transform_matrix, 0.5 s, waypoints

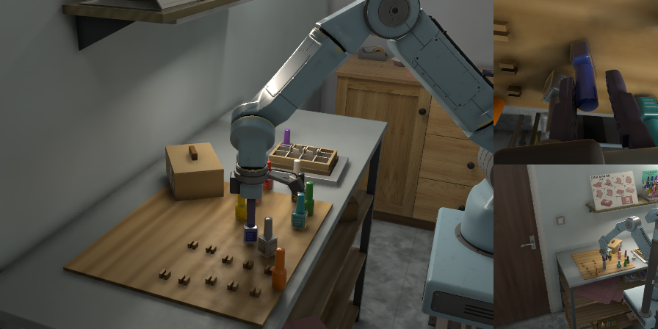R 539 208 75, 0 0 -100, 34 -94 0, 25. Base. Camera 186 1133 634, 34 -85 -41, -93 -37 2
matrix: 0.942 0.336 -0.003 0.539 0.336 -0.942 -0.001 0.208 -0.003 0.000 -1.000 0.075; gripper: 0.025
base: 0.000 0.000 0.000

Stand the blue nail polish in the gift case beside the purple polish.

matrix: 0.942 0.336 -0.002 0.539 0.336 -0.942 -0.002 0.207 -0.002 0.001 -1.000 0.082; gripper: 0.000
